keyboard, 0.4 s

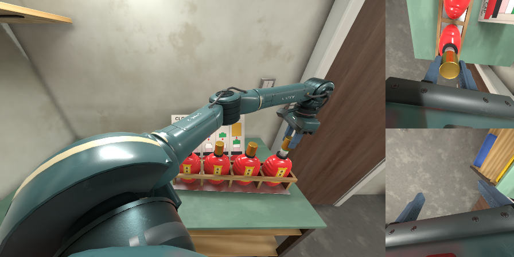R 455 248 -142, 0 100 0, -56 0 83, 110. L 385 320 405, 0 100 0, 12 0 99, 35. Base. Head 56 32. Camera 591, 0 54 84, 100 0 0

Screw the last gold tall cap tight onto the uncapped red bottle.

L> f9 x5
